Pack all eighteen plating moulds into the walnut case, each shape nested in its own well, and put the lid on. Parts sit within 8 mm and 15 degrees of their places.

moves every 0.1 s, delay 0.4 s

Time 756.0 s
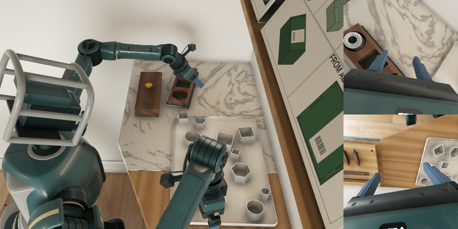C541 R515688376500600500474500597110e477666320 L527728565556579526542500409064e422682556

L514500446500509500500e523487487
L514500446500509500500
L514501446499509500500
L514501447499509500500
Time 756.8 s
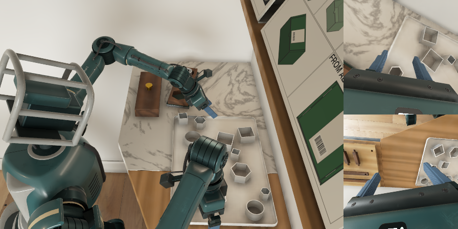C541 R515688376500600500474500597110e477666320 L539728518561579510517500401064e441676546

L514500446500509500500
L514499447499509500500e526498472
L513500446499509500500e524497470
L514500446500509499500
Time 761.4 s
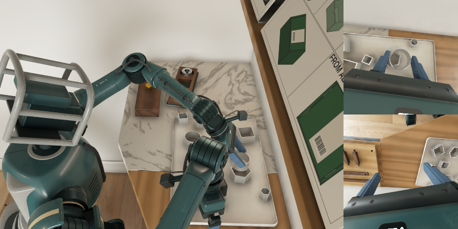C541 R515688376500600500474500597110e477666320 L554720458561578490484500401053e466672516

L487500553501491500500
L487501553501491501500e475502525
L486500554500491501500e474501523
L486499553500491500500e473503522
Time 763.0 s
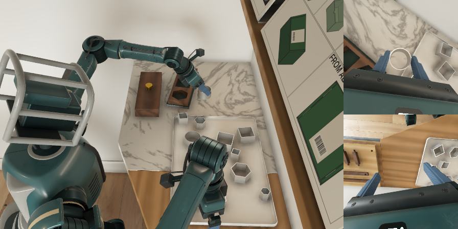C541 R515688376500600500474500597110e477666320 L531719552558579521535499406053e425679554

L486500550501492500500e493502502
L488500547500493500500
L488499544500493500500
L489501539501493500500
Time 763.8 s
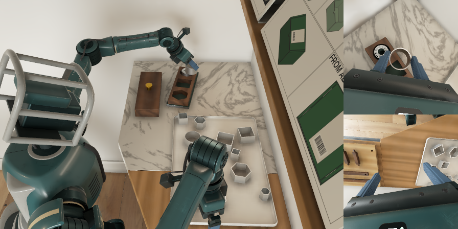C541 R515688376500600500474500597110e477666320 L520720595551579534556500417053e419684557

L497513510
L499513505500499500500
L500509502
L500505500
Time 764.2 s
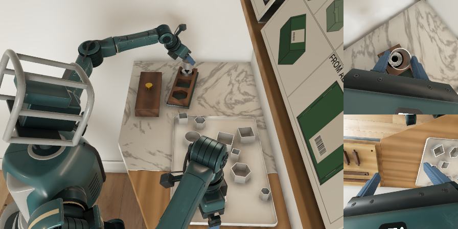C541 R515688376500600500474500597110e477666320 L517723605549579538561500421053e421686557

L500502500
hold
L500500500
hold
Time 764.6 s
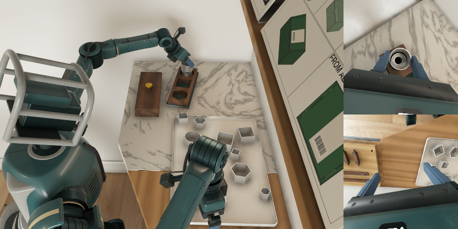C541 R515688376500600500474500597110e477666320 L517727606548579538562500421053e421688557

hold
L500500499
hold
hold
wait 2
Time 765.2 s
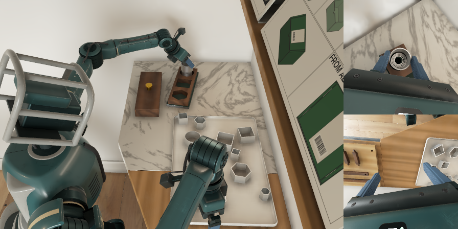C541 R515688376500600500474500597110e477666320 L517728606548579538562500421053e420688557

L500501500
L500502500e499496499
L500503500e500499500
L500503499e499500500
L499504500500500500500
L500502500
L500503500
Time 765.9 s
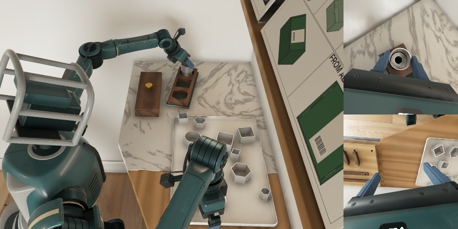C541 R515688376500600500474500597110e477666320 L517728606548579538562500421053e420687557

L500504500
L500500500
hold
hold
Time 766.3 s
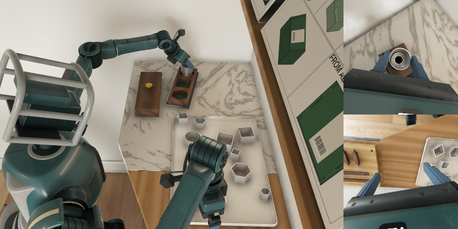C541 R514688376500600500474500597110e477666320 L517729606549579538562500421053e420688557

hold
hold
hold
hold
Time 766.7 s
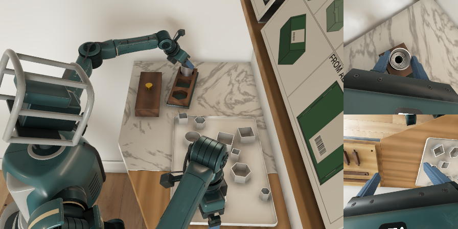C541 R515688376500600500474500597110e477666320 L517729606549579538562500421053e420688557

hold
L500499500
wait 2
L501500499
L501501499
L500503500
hold
L500503500
L500503500
L500503500
L500504500
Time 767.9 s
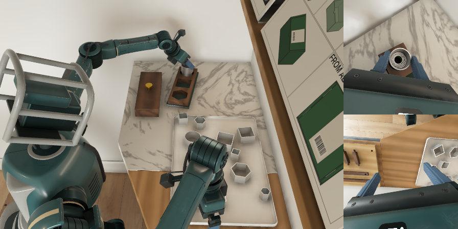C541 R515688376500600500474500597110e477666320 L517730606549579538562500421053e420688557

L500505500
L500505500
L500505500
L499506500
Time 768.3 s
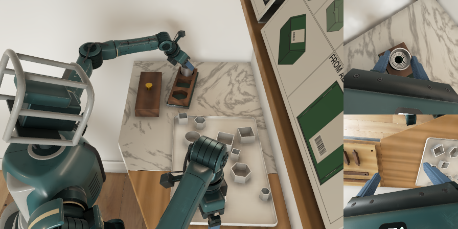C541 R515688376500600500474500597110e477666320 L517731606549579538562500421053e420688558

L499506500
L500506501
L500506500
L500505500
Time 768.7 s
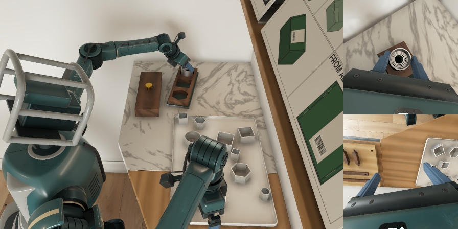C541 R515688376500600500474500597110e477666320 L517733606549579538562500421053e420689558

L500505500
L500504500
L500502500
hold
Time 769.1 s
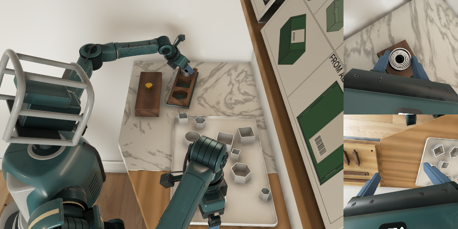C541 R515688376500600500474500597110e477666320 L517736606549579538562500421053e420690558

hold
L500501500500500500510
L500501500500500500508
hold
hold
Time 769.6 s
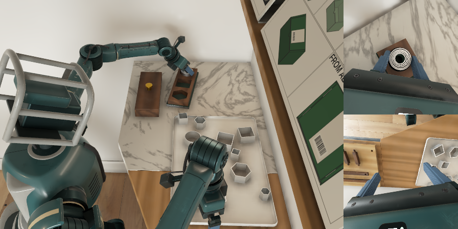C541 R515688376500600500474500597110e477666320 L517737606549579538562500421053e420690558

L499494502
L499483502
L500476490500502500509
L502478470500504501500
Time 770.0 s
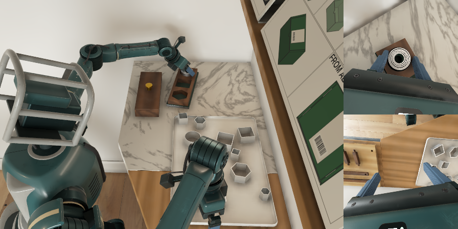C541 R515688376500600500474500597110e477666320 L517737606549579538561500421061e420690558

L502487455499506502500e488491500
L502495447499508502500
L502500444499508502500
L503501443499508502500
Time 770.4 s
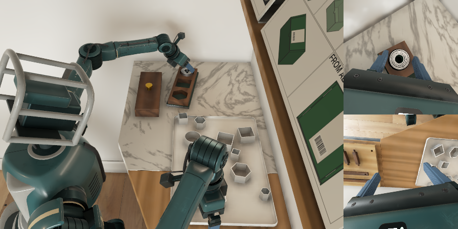C541 R515688376500600500474500597110e477666320 L517730603549579537560500420069e418688558

L503500443499508502500
L502501442498508503500e503493498
L502501442498508503500e506491497
L502500443499508502500e509490496
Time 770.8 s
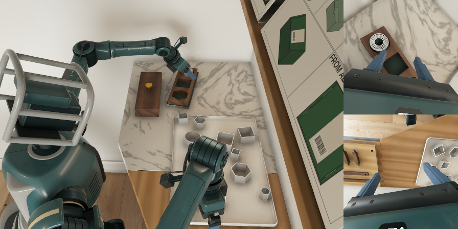C541 R515688376500600500474500597110e477666320 L518728580551580531551501414070e414687558

L502501443499509502500
L502501444499509502500
L502501443498508503500
L502500443498508503500
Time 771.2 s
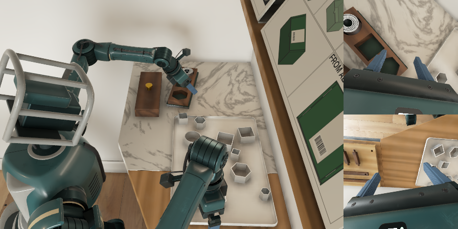C541 R515688376500600500474500597110e477666320 L518728555551582524541501409070e417683557

L502500443499508502500e522486489
L502501445499508502500e523484487
L501502447499508502500
L501505452499507502500
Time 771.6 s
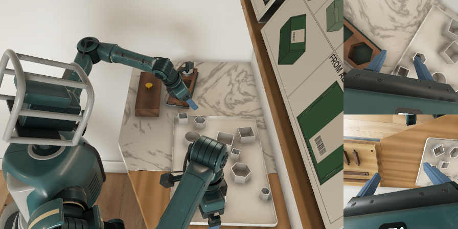C541 R515688376500600500474500597110e477666320 L519728531551584516529501404070e424680554

L501510464499505501500
L501515479499503501500
L500513490
L500507497
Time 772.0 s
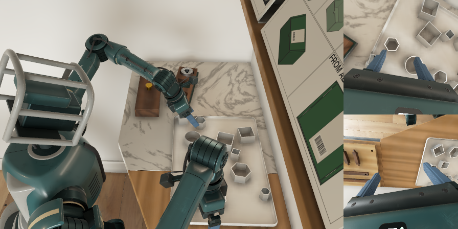C541 R515688376500600500474500597110e477666320 L519729507550586510518500402070e435674548

hold
hold
L500506500
L499512500
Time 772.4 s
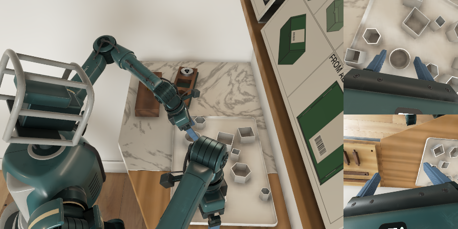C541 R515688376500600500474500597110e477666320 L520734499549587507514500401070e439675546

L499513500
L500510500
L500506500
L500502500500501500500
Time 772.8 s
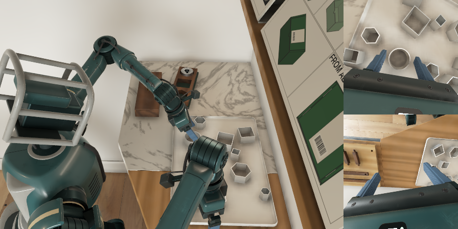C541 R515688376500600500474500597110e477666320 L520736499550587507514500401070e439676547

hold
L500500500500500500481
hold
hold
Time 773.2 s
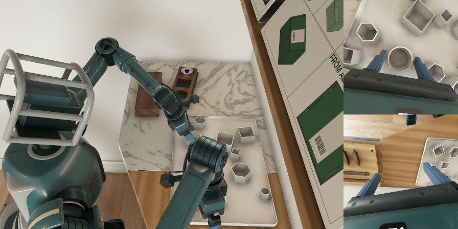C541 R515688376500600500474500597110e477666320 L520740499550587507514500401070e440677547

hold
L500498500
L500485500e497491498
L500470501
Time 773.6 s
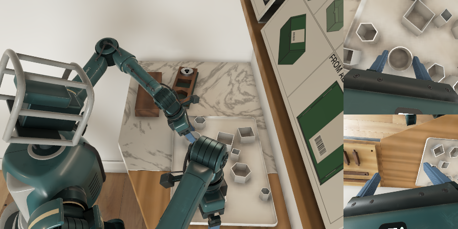C541 R515688376500600500474500597110e477666320 L520740499550587507514500401061e440677547

L500459506500499500500
L500456515500498500500
L499469531500496500500
L499486546500493500500e478503511
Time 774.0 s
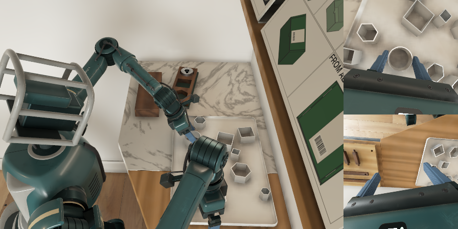C541 R515688376500600500474500597110e477666320 L520735499550587507513500401061e438674547

L499496555500492500500e477508512
L499498556500492500500e478510512
L498500556501492500500e481510510
L498501555501492500500
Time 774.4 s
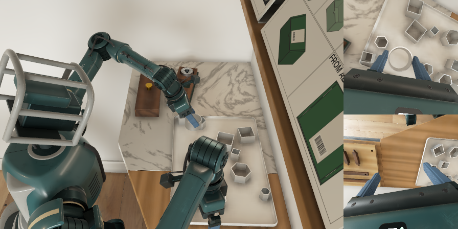C541 R514688376500600500474500597110e477666320 L519720508549587509518500402061e431673549

L498500555500492500500
L498500556500492500500
L498500556501492499500
L499500555501492499500e495503502
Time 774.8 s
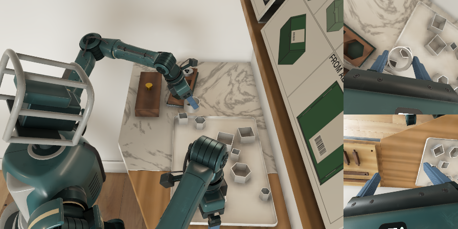C541 R515688376500600500474500597110e477666320 L519720533548587515530500404061e422677554

L499500555500492500500
L498499555500492500500
L498500553501492500500
L498499550501493500500
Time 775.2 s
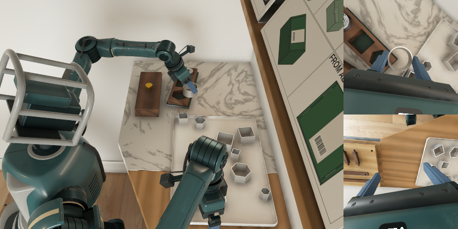C541 R515688376500600500474500597110e477666320 L518720557546587520541500409061e419681556

L499499546501494500500e509498497
L499500542501494499500
L499500538501494499500
L499503533500495500500
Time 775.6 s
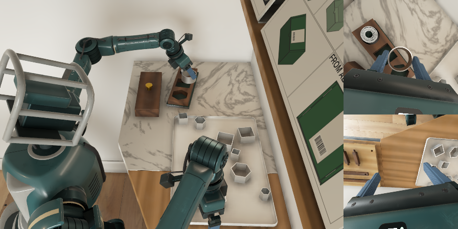C541 R515688376500600500474500597110e477666320 L518720580543587525551500414061e421683556

L500507527500496500500
L500511521501497500500
L499513513501498500500
L499513507
